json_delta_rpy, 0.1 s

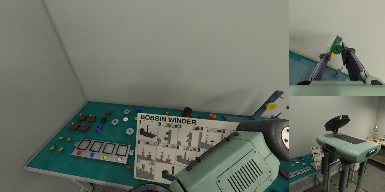R 667 -643 253, 100 0 0, 0 -87 50, 28. Base. Camera 243 12 554, 80 11 -58, 14 -99 0

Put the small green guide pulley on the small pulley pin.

{"arm": {"position": {"x": 4.0, "y": -0.6, "z": -0.4}, "grip": 0.17}}
